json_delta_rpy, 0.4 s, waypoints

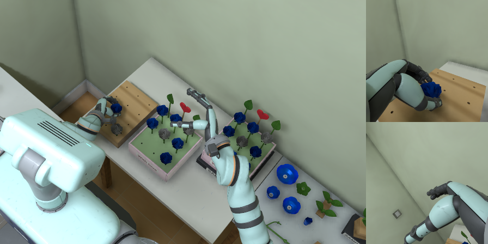R 371 -66 591, -24 96 -10, 96 26 12, 81, tips 13 -10 103, 18 89 104, 3 90 105. L 460 266 96, 65 -26 -71, -49 -86 -13, 34, tips 13 -12 104, 18 -60 105, 3 -58 105. Base. Camera -125 -348 1537, 43 23 -87, 63 -77 10

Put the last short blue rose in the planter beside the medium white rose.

{"right": {"position": {"x": -0.2, "y": -0.1, "z": 0.1}}, "left": {"position": {"x": -1.4, "y": -7.6, "z": 55.0}, "rotation": {"roll": 0.2, "pitch": 0.5, "yaw": -0.5}, "grip": 0.24, "thumb": {"thumb_x": -0.1, "thumb_y": -2.9, "thumb_z": 0.0}, "index": {"index_x": 0.0, "index_y": 2.1, "index_z": 0.0}, "middle": {"middle_x": 0.0, "middle_y": 1.6, "middle_z": -0.5}}, "base": {"forward": 0.1, "left": 0.2, "turn_left": 0.0}}
